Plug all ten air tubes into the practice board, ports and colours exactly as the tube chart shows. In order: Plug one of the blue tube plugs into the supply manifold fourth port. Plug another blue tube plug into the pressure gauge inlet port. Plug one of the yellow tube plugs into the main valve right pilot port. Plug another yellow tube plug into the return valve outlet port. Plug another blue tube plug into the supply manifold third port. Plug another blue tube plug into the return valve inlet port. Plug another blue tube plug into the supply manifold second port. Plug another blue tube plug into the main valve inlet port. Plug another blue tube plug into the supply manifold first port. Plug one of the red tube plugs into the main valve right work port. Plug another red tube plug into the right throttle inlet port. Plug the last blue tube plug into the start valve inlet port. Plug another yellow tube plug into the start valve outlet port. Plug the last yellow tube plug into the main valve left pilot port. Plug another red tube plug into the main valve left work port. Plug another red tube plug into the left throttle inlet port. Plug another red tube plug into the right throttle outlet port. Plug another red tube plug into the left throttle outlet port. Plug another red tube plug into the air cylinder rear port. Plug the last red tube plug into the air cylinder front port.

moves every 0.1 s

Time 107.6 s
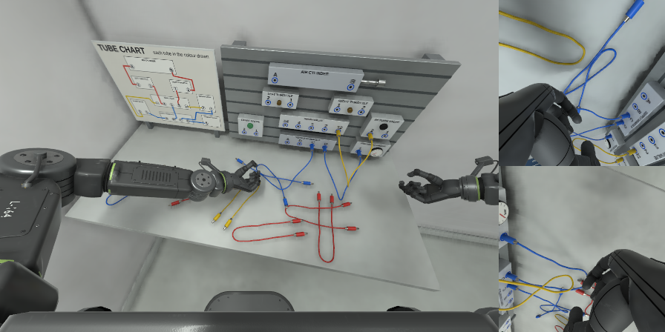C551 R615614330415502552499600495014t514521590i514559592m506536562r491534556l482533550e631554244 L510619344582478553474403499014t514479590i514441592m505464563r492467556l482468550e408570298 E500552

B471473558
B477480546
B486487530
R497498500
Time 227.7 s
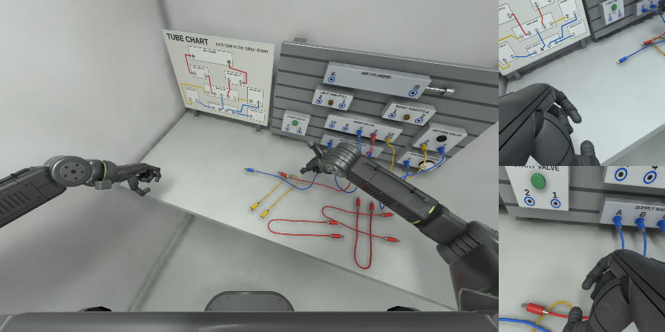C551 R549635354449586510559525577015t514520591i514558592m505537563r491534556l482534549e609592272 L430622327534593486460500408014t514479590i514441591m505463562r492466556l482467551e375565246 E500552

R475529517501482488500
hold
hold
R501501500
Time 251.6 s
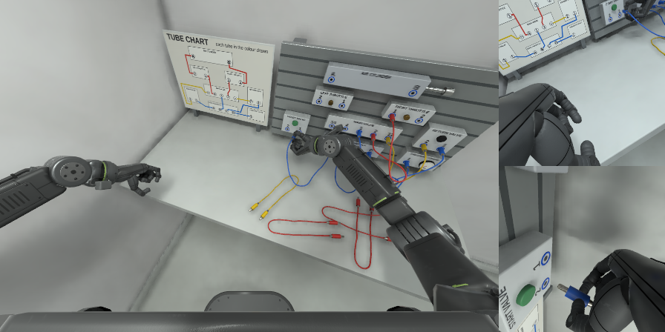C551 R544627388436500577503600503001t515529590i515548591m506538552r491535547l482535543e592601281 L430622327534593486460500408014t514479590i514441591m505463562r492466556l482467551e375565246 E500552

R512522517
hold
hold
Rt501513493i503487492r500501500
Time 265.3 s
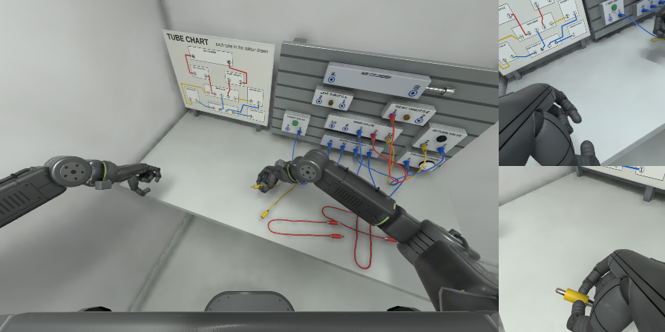C551 R510631333439570463483535592002t514528590i515548592m506538553r491536547l482535543e597601276 L430622327534593486460500408014t514479590i514441591m505463562r492466556l482467551e375565246 E500552

R513481523484532502500
R514484525484532503500
R515486526485533503500
R515488528486533504500e496496509
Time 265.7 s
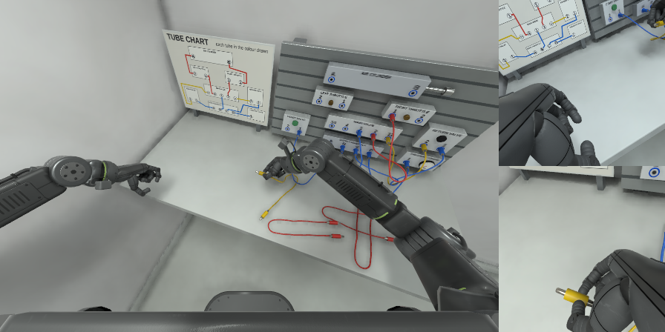C551 R514625342425562476514551585002t514528590i515548592m506538553r491536547l482535543e596601278 L430622327534593486460500408014t514479590i514441591m505463562r492466556l482467551e375565246 E500552

R515489529487534504500e499491512
R516491530488534504500e500488513
R516493531488534505500e500486514
R517494532489534505500e497489513
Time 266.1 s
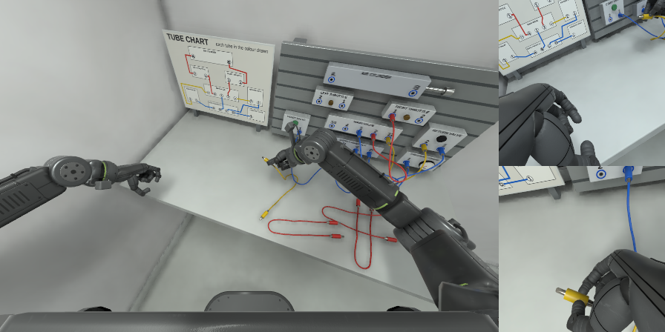C551 R518623352417556497540563566002t514528590i515548592m506538553r491536547l482535543e595598282 L430622327534593486460500408014t514479590i514441591m505463562r492466556l482467551e375565246 E500552

R517496533490534506500e491497511
R517497533491535506500e485504509
R516499533492535507500
R515501533493535507500
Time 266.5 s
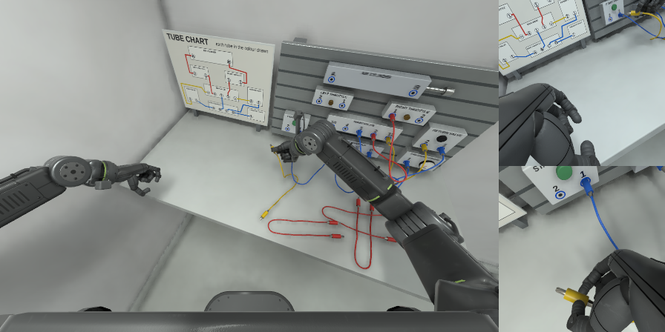C551 R523622364417551523556573540002t514528590i515548592m506538553r491536547l482535543e592597285 L430622327534593486460500408014t514479590i514441591m505463562r492466556l482467551e375565246 E500552

R515503533494535507500
R515505533495535508500
R515507533496535508500
R514508531496535509500
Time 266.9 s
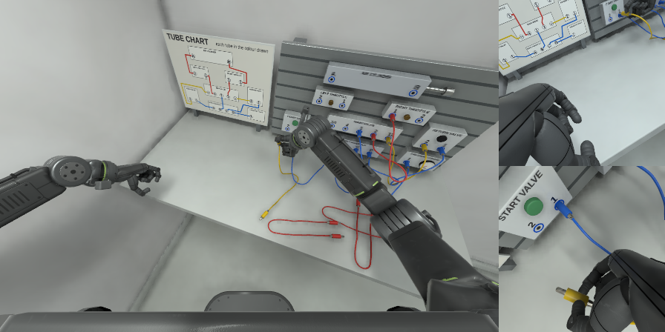C551 R528623376427546551559579512002t514528590i515548592m506538553r491536547l482535543e585599287 L430622327534593486460500408014t514479590i514441591m505463562r492466556l482467551e375565246 E500552

R513509530497535509500
R512511530498534509500e474501511
R512514530499532508500
R513517531500525507500
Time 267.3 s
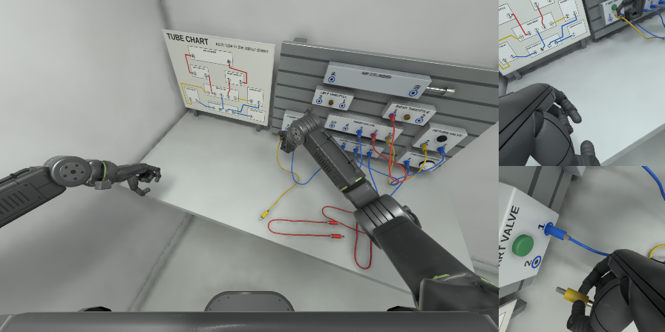C551 R533627387446542573551585489002t514528590i515548592m506538553r491536547l482535543e577600291 L430622327534593486460500408014t514479590i514441591m505463562r492466556l482467551e375565246 E500552

R513520530500517505500
R511517523500510503500
Rt502516491i503485490
hold
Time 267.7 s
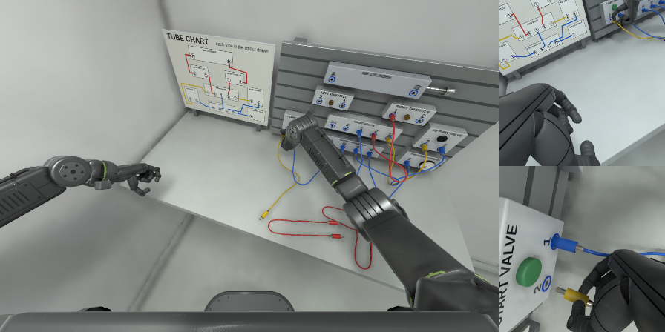C551 R536632395453541579547587483002t514528590i516548592m506538553r491536547l482535543e571598294 L430622327534593486460500408014t514479590i514441591m505463562r492466556l482467551e375565245 E500552

hold
R501499500501500499500t502515492i503486491r500501499
Rt502510495i502490494
Rt501508497i501492496
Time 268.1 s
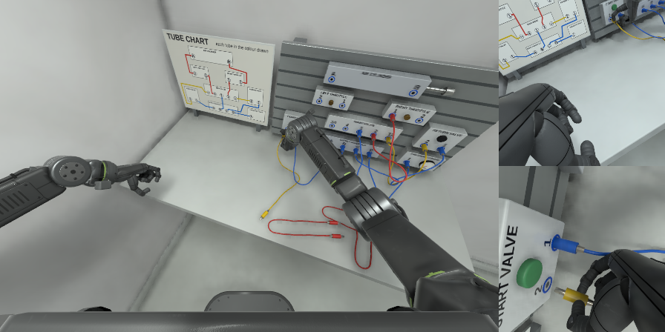C551 R536632395454540579547587483002t514528591i520548592m506538553r491536547l482535543e570598294 L430622327534593486460500408014t514479590i514441591m505463562r492466556l482467551e375565246 E500552

hold
hold
hold
hold
R501500499500500501500
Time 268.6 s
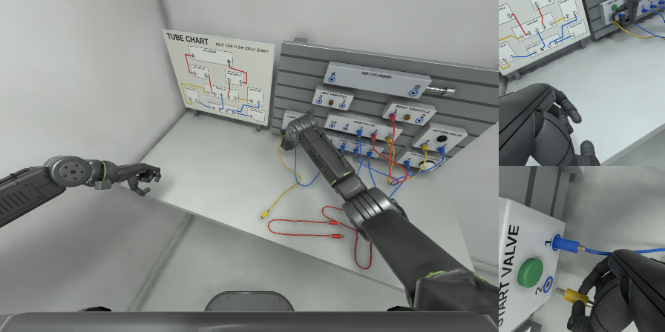C551 R536632395454540579547586483002t514528591i515548592m506538553r491536547l482535543e570598294 L430622327534593486460500408014t514479590i514441591m505463562r492466556l482467551e375565246 E500552

R501500500498501502500t502509496i502491495
R501501501496503504500
R501501502494504505500t502510495
R500501503493504506500i502490494
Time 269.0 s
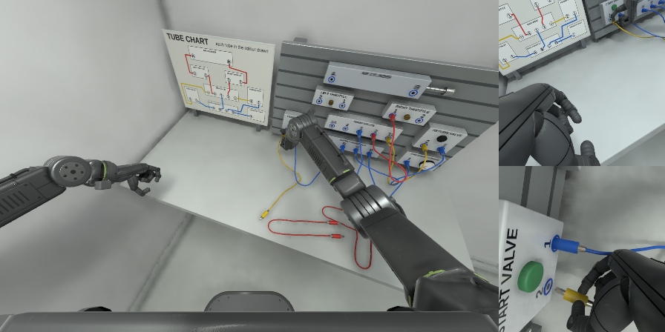C551 R536632396455542579543588478002t514528591i516548592m506538553r491536547l482535543e569597295 L430622327534593486460500408014t514479590i514441591m505463562r492466556l482467551e375565246 E500552

R501500503495503504500
R502499502
R502499501499501501500t502511494
hold
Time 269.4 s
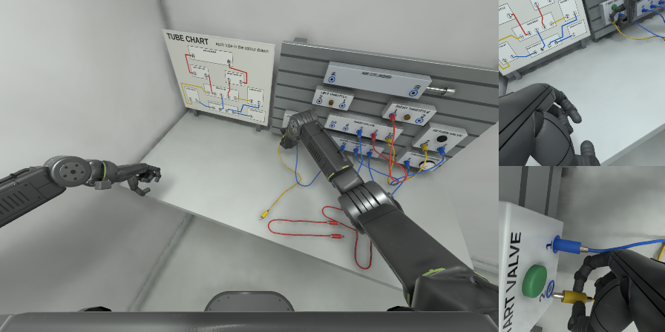C551 R536633397455544578540588474002t513528591i522547592m506538553r491536547l482535543e568596297 L430622327534593486460500408014t514479590i514441591m505463562r492466556l482467551e375565246 E500552

hold
hold
R502503500
R503507500t502508496i494493496
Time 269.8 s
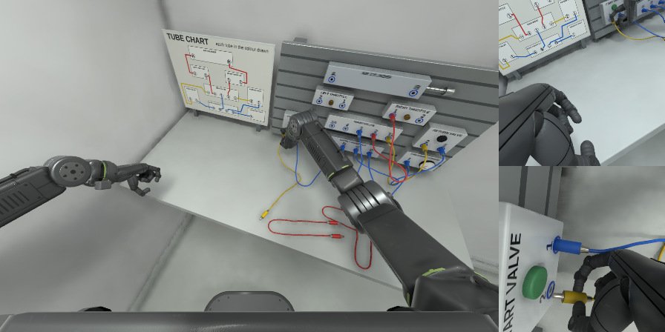C551 R537633397456544578540588474002t513528591i522547592m506538553r491536547l482535543e567595297 L430622327534593486460500408014t514479590i514441591m505463562r492466556l482467551e375565246 E500552

R503507500
Ri497492496
hold
hold
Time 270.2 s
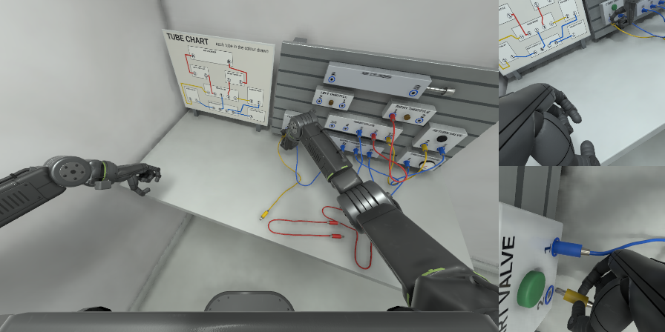C551 R537635397455544578540588474002t514528591i516548593m506538553r491536547l482535543e567595297 L430622327534593486460500408014t514479590i514441591m505463562r492466556l482467551e375565246 E500552

Rt502509496i502491495
hold
Rt502510495i501490494
hold
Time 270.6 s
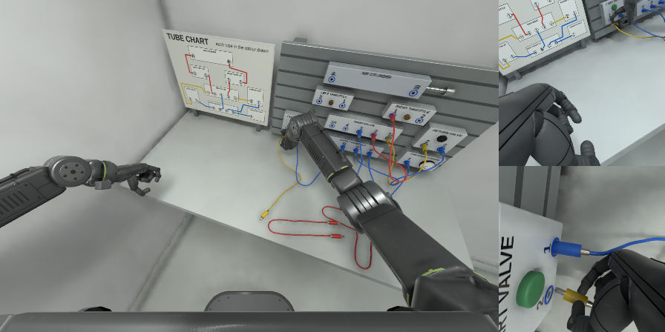C551 R537635397455544578540588474002t514528591i515548593m506538553r491536547l482535543e567596297 L430622327534593486460500408014t514479590i514441591m505463562r492466556l482467551e375565246 E500552

R501498498
R500493498t502511495
R499490498
R499491498
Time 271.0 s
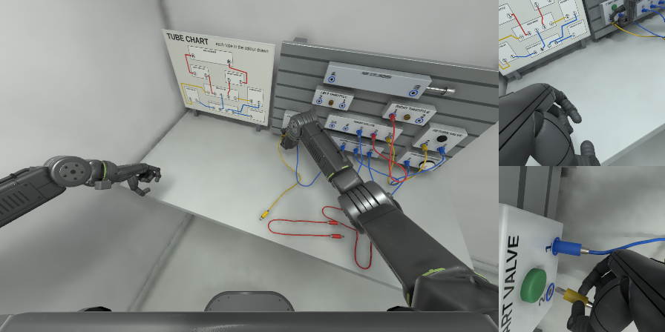C551 R537633397456544578540588474002t514528591i515548593m506538553r491536547l482535543e567596297 L430622327534593486460500408014t514479590i514441591m505463562r492466556l482467551e375565246 E500552

hold
hold
hold
R501496499
R502494499
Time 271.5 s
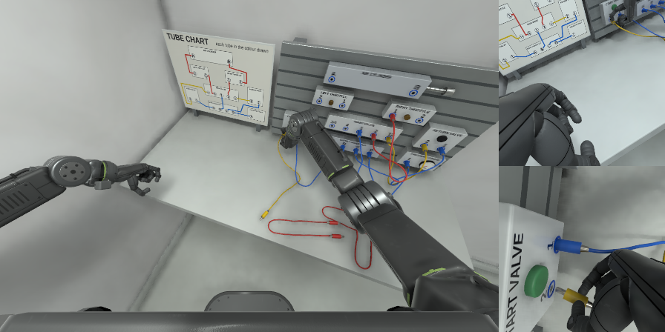C551 R536632397455544578540588474002t514528591i515548593m506538553r491536547l482535543e568595297 L430622327534593486460500408014t514479590i514441591m505463562r492466556l482467551e375565245 E500552

hold
hold
hold
hold
R501499501
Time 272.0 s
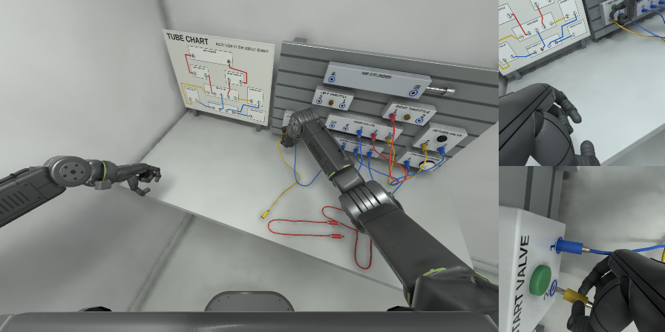C551 R537631397455544578540588474002t514528591i515548593m506538553r491536547l482535543e568595297 L430622327534593486460500408014t514479590i514441591m505463562r492466556l482467551e375565245 E500552

R502499503
R503499504
R504499504
R504499502
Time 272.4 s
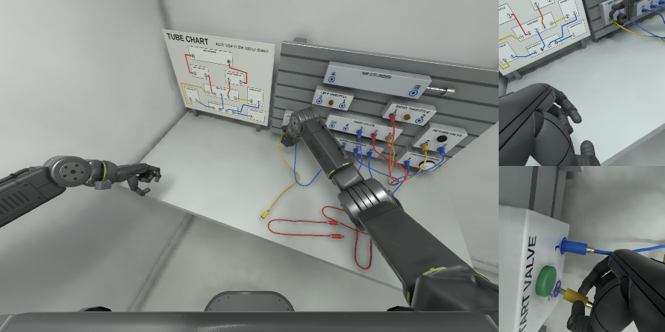C551 R537631398455544578540588474002t514528591i515548593m506538553r491536547l482535543e567594298 L430622327534593486460500408014t514479590i514441591m505463562r492466556l482467551e375565245 E500552

R505498500i502489493
R506498499t502513493i503487492
R507498498t502514493i502486491
Rt503515491i501484489
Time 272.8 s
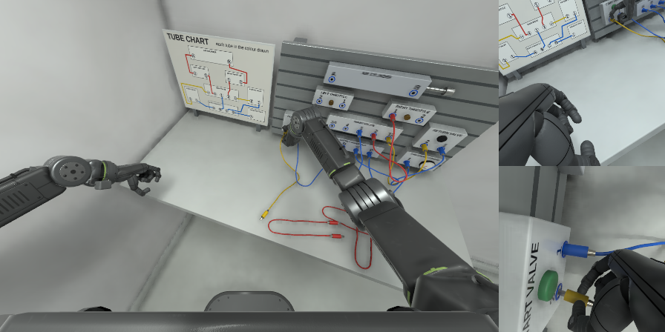C551 R538631398455544578540588474002t513529591i515548593m506538553r491536547l482535543e568594298 L430622327534593486460500408014t514479590i514441591m505463562r492466556l482467551e376565246 E500552

Rt503516491
hold
hold
hold
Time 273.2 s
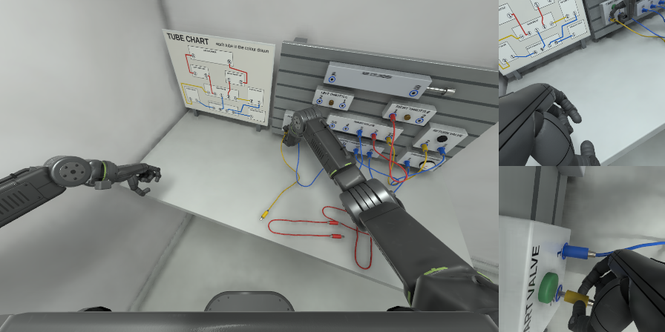C551 R539631398455544578540588474002t513529591i515548593m506538553r491536547l482535543e568594298 L430622327534593486460500408014t514479590i514441591m505463562r492466556l482467551e376565245 E500552

R503500499
Rt504520487i504480485
R504500500t505521486i505479484
R505500502
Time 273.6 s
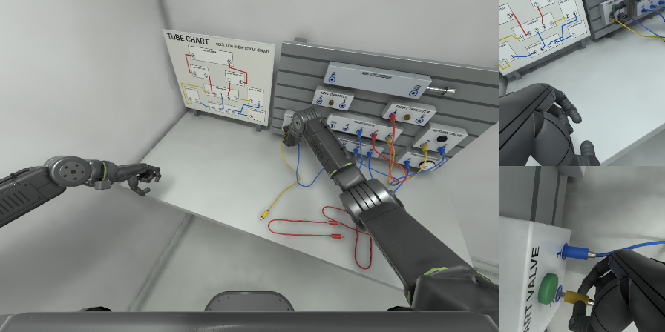C551 R539631398455544578540588474002t513529591i515548593m506538553r491536547l482535543e568594298 L430622327534593486460500408014t514479590i514441591m505463562r492466556l482467551e376565246 E500552

R505500504
R505500505
R504499506
R504499506
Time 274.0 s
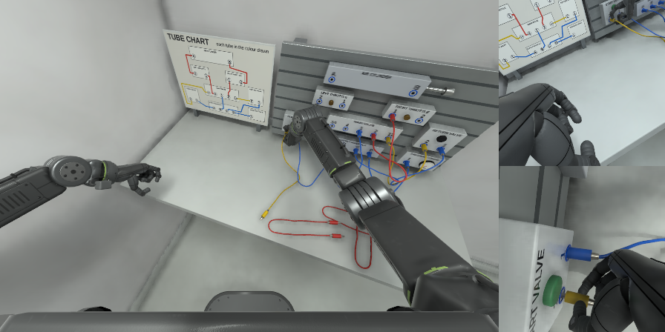C551 R540631399455544578540588474002t512529591i515548593m506538553r491536547l482535543e568593299 L430622327534593486460500408014t514479590i514441591m505463562r492466556l482467551e376565246 E500552

R505499507
R506499508
hold
hold
